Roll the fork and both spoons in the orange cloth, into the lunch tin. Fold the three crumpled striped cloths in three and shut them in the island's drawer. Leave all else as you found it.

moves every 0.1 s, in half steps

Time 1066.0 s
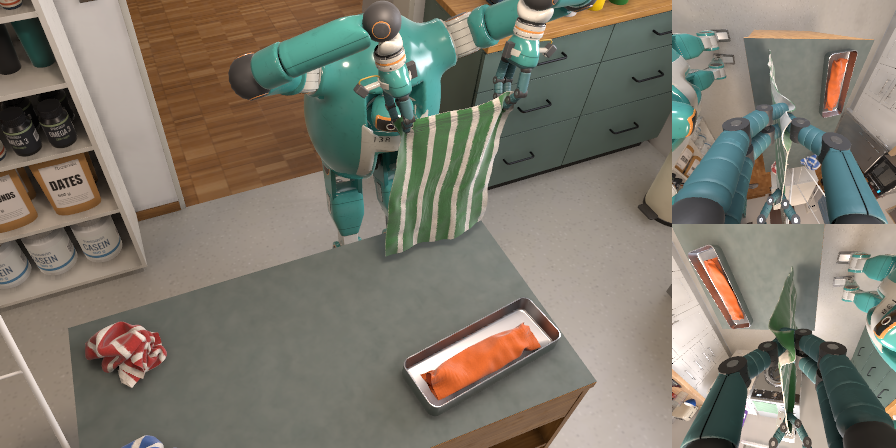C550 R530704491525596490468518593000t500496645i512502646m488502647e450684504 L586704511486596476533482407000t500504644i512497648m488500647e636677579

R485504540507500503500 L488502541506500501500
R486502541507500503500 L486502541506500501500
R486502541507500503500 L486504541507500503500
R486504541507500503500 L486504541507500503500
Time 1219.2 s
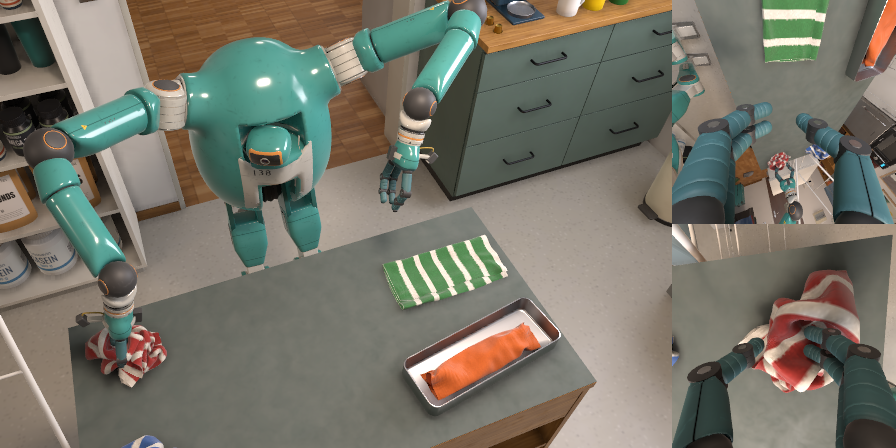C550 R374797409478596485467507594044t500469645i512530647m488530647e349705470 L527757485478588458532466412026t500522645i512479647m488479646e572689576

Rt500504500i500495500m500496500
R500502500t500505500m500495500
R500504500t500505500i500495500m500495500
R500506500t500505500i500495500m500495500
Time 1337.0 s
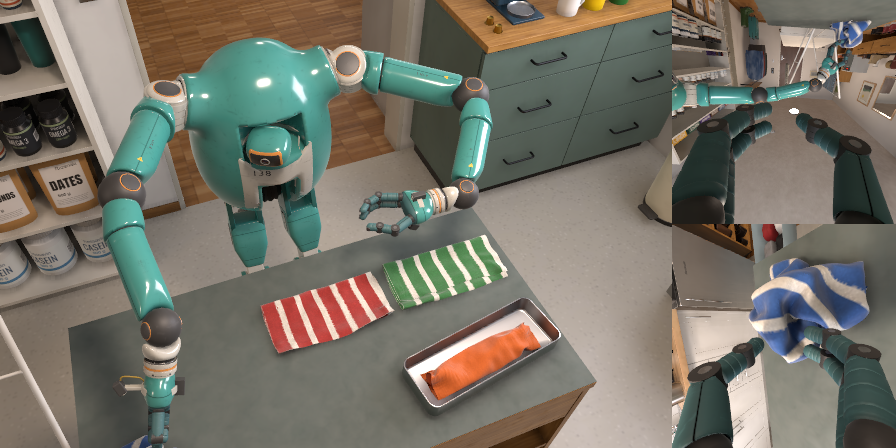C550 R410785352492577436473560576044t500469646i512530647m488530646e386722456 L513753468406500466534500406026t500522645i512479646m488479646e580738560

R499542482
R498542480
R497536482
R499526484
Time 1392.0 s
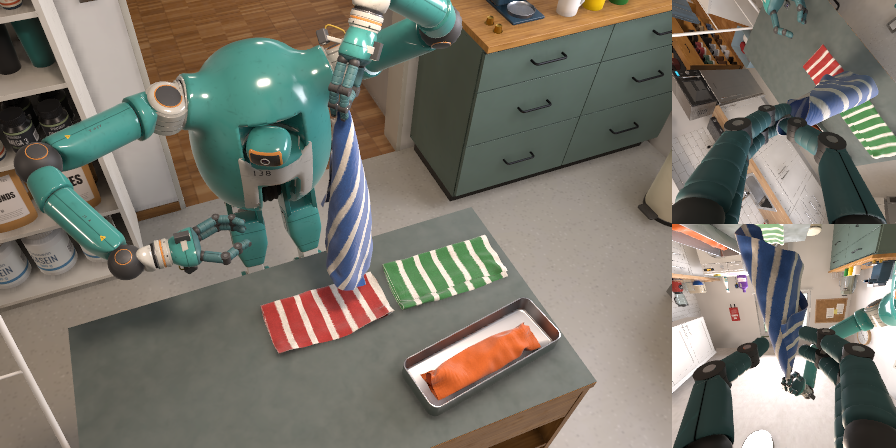C550 R444743447594503533467500594032t500475645i512524646m488524646e336720476 L497675466473581448535558573000t500501645i512500647m488493648e550676539

hold
hold
hold
hold
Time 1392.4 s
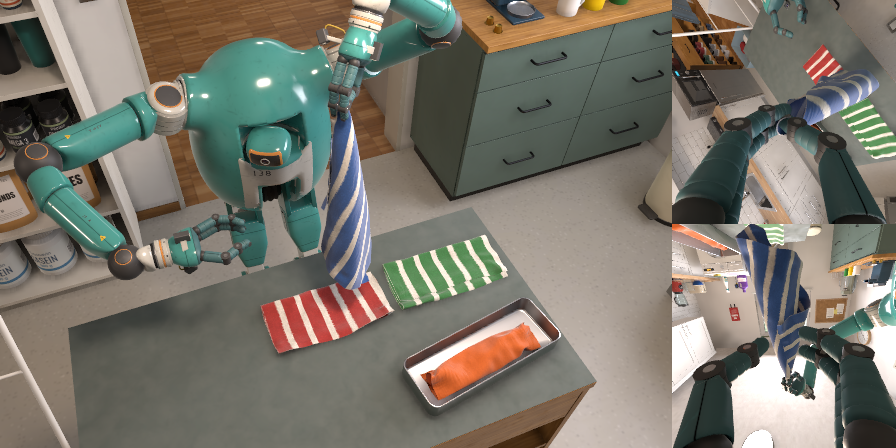C550 R444743447594503533467500594032t500475645i512524646m488524646e336720476 L497675466473581448535558573000t500501645i512500647m488493648e550676539

hold
hold
hold
hold
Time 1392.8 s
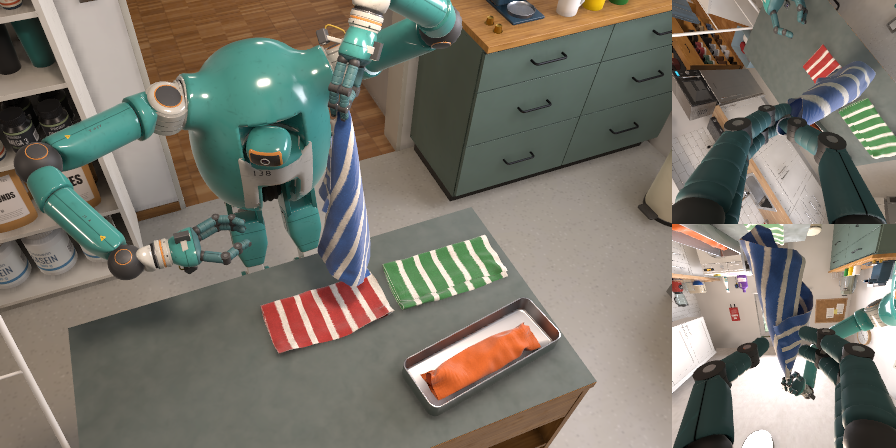C550 R444743447594503533467500594032t500475645i512524646m488524646e336720476 L497675466473581448535558573000t500501645i512500647m488493648e550676539

hold
hold
hold
hold
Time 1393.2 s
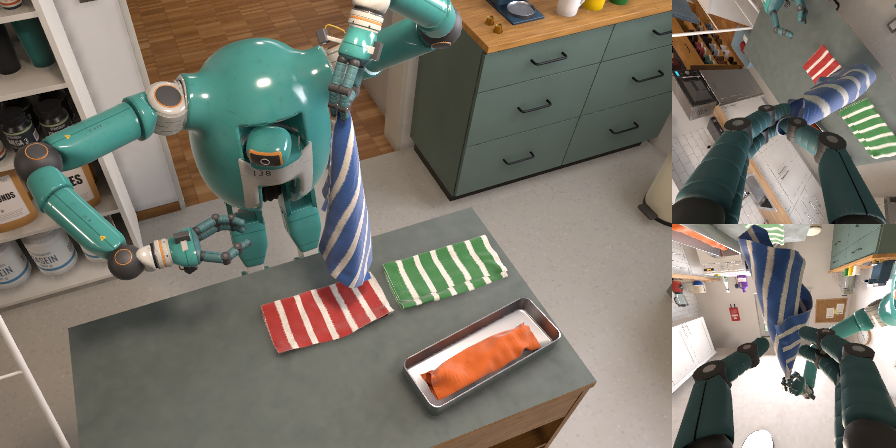C550 R444743447594503533467500594032t500475645i512524646m488524646e336720476 L497675466473581448535558573000t500501645i512500647m488493648e550676539

hold
hold
hold
hold
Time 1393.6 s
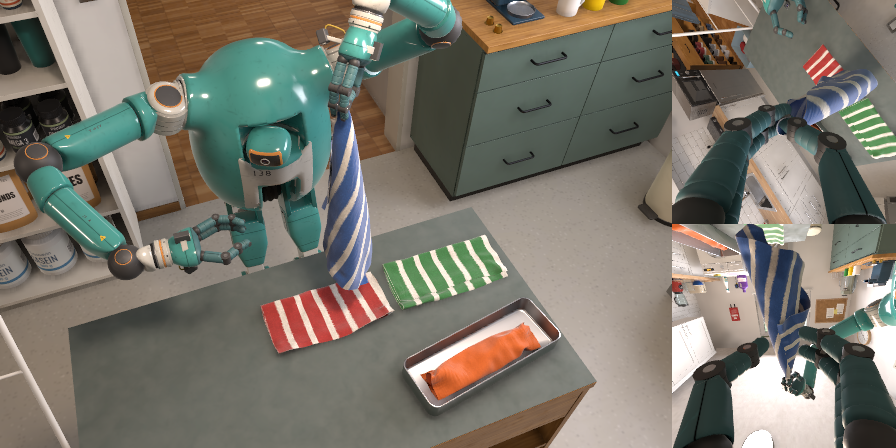C550 R444743447594503533467500594032t500475645i512524646m488524646e336720476 L497675466473581448535558573000t500501645i512500647m488493648e550676539

hold
hold
hold
hold
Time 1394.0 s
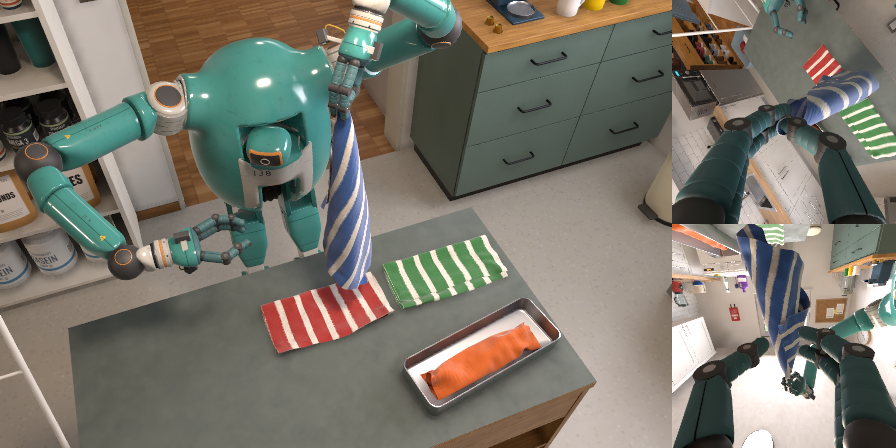C550 R444743447594503533467500594032t500475645i512524646m488524646e336720476 L497675466473581448535558573000t500501645i512500647m488493648e550676539

hold
hold
hold
hold
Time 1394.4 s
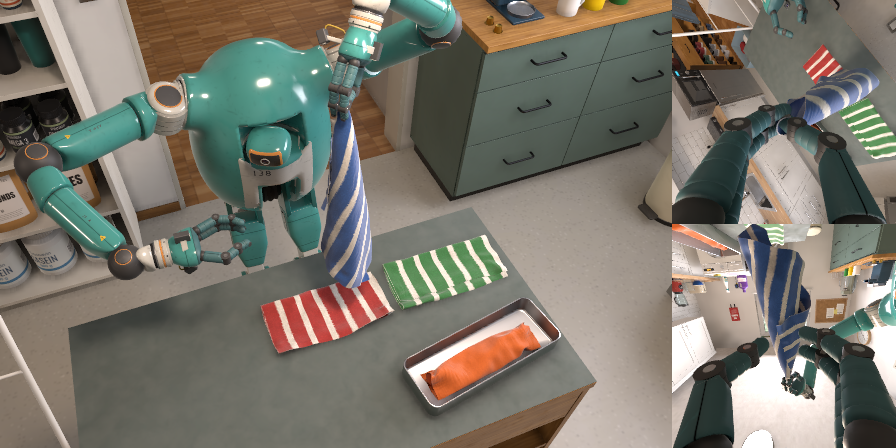C550 R444743447594503533467500594032t500475645i512524646m488524646e336720476 L497675466473581448535558573000t500501645i512500647m488493648e550676539

hold
hold
hold
hold
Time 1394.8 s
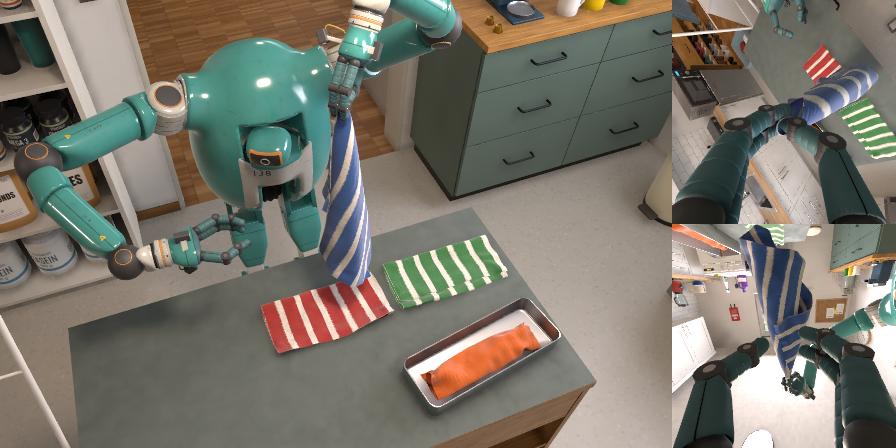C550 R444743447594503533467500594032t500475645i512524646m488524646e336720476 L497675466473581448535558573000t500501645i512500647m488493648e550676539

hold
hold
hold
hold
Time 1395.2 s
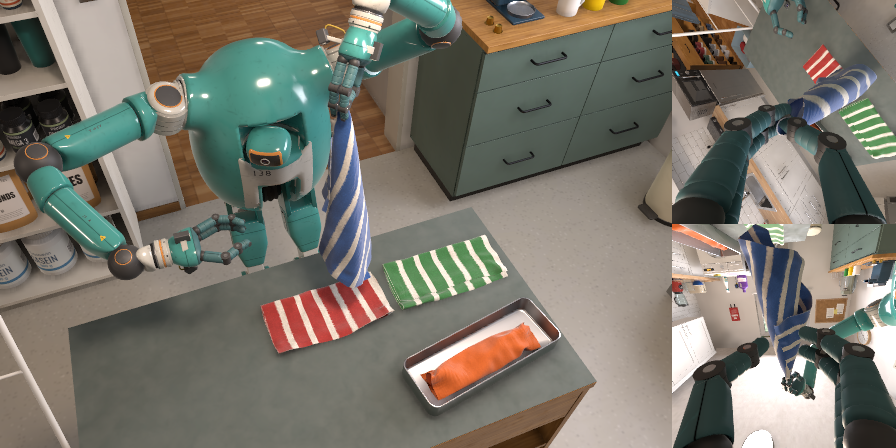C550 R444743447594503533467500594032t500475645i512524646m488524646e336720476 L497675466473581448535558573000t500501645i512500647m488493648e550676539

hold
hold
hold
hold
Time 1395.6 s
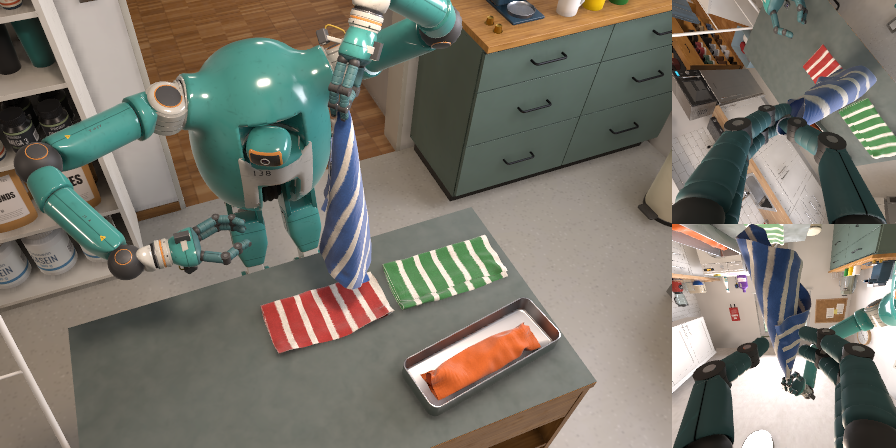C550 R444743447594503533467500594032t500475645i512524646m488524646e336720476 L497675466473581448535558573000t500501645i512500647m488493648e550676539

hold
hold
hold
hold
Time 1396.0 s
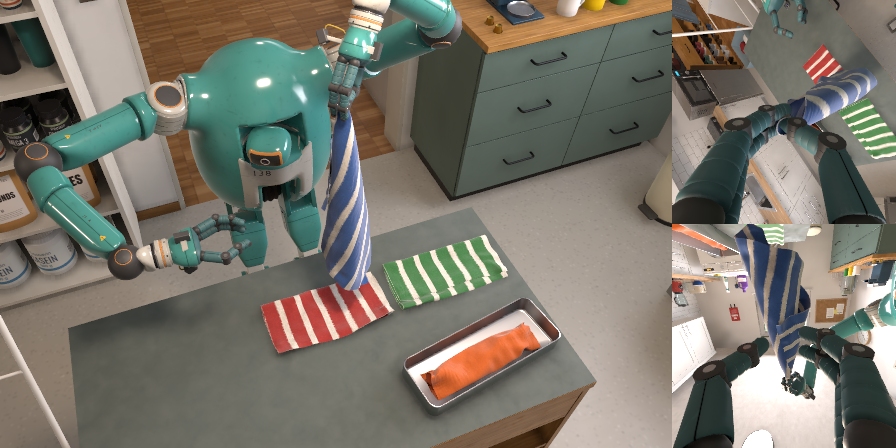C550 R444743447594503533467500594032t500475645i512524646m488524646e336720476 L497675466473581448535558573000t500501645i512500647m488493648e550676539

hold
hold
hold
hold
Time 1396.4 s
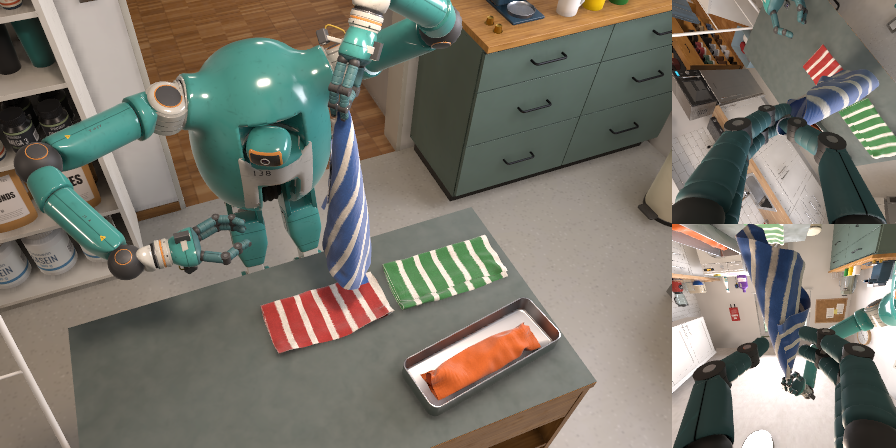C550 R444743447594503533467500594032t500475645i512524646m488524646e336720476 L497675466473581448535558573000t500501645i512500647m488493648e550676539

hold
hold
hold
hold
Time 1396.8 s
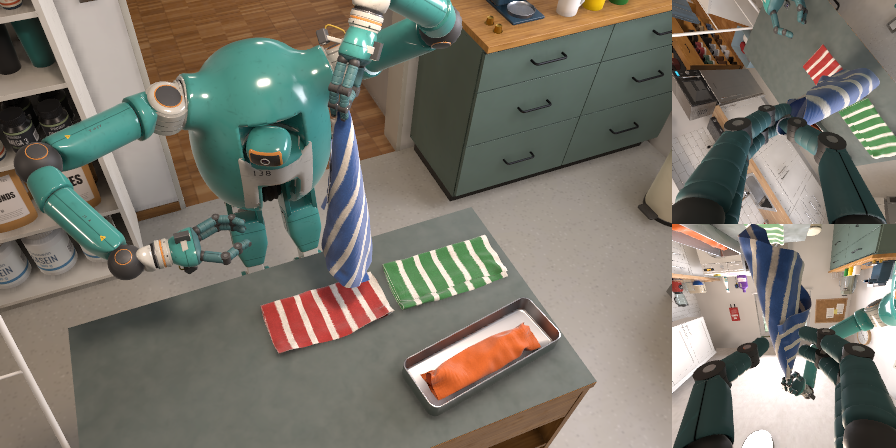C550 R444743447594503533467500594032t500475645i512524646m488524646e336720476 L497675466473581448535558573000t500501645i512500647m488493648e550676539

hold
hold
hold
hold
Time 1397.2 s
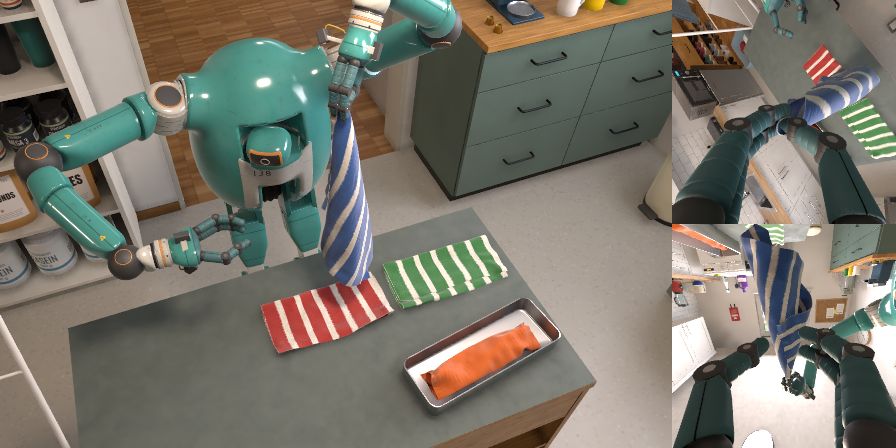C550 R444743447594503533467500594032t500475645i512524646m488524646e336720476 L497675466473581448535558573000t500501645i512500647m488493648e550676539

hold
hold
hold
hold
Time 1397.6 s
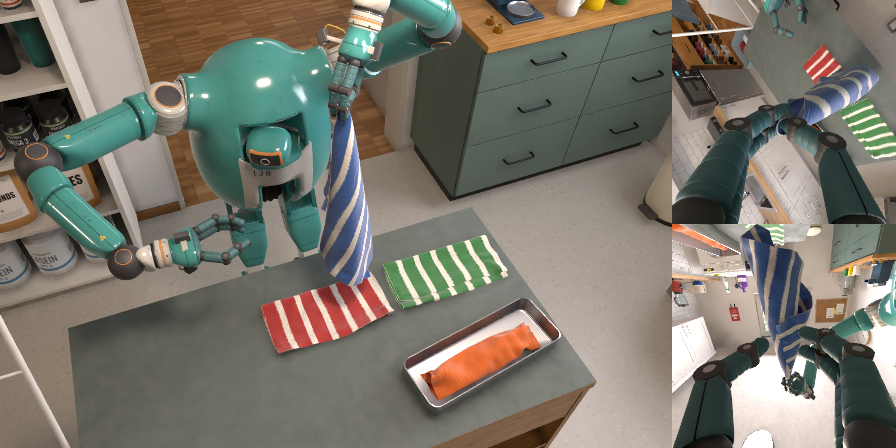C550 R444743447594503533467500594032t500475645i512524646m488524646e336720476 L497675466473581448535558573000t500501645i512500647m488493648e550676539

hold
hold
hold
hold
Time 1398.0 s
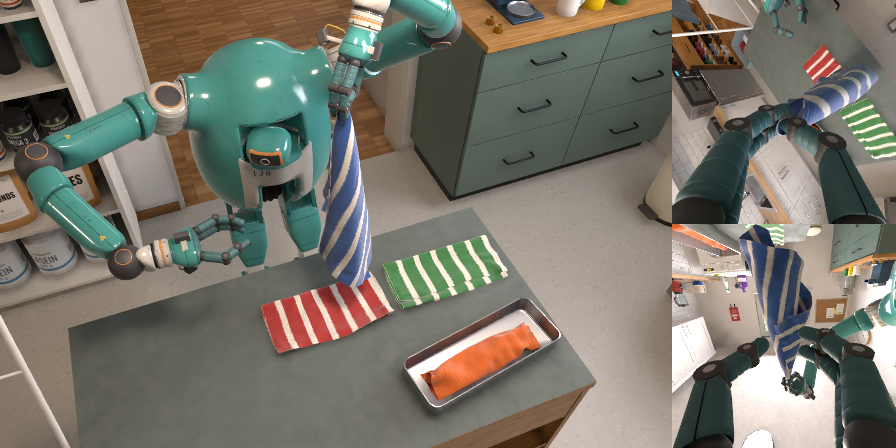C550 R444743447594503533467500594032t500475645i512524646m488524646e336720476 L497675466473581448535558573000t500501645i512500647m488493648e550676539

hold
hold
hold
hold
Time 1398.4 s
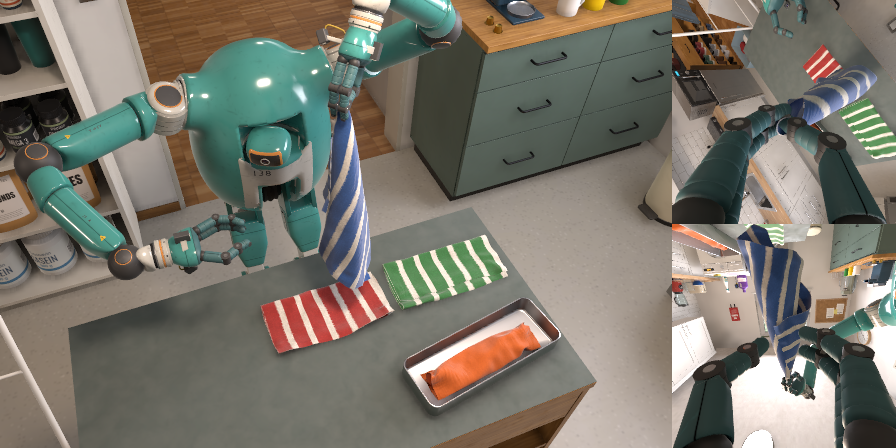C550 R444743447594503533467500594032t500475645i512524646m488524646e336720476 L497675466473581448535558573000t500501645i512500647m488493648e550676539

hold
hold
hold
hold
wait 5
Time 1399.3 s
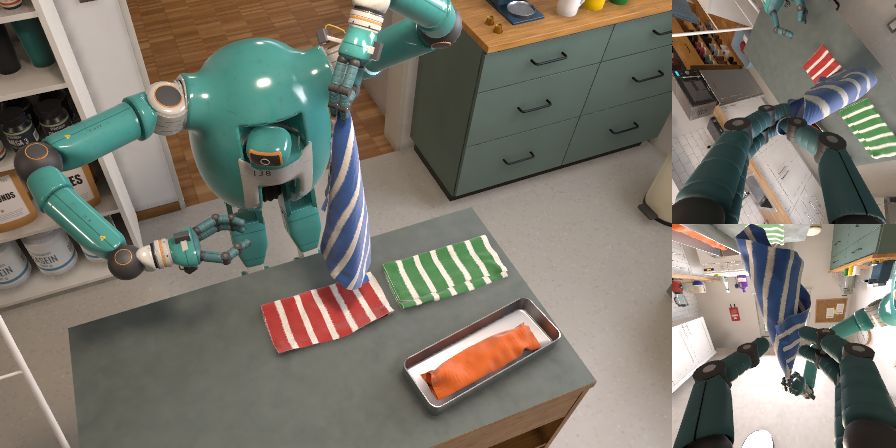C550 R444743447594503533467500594032t500475645i512524646m488524646e336720476 L497675466473581448535558573000t500501645i512500647m488493648e550676539

hold
hold
hold
hold
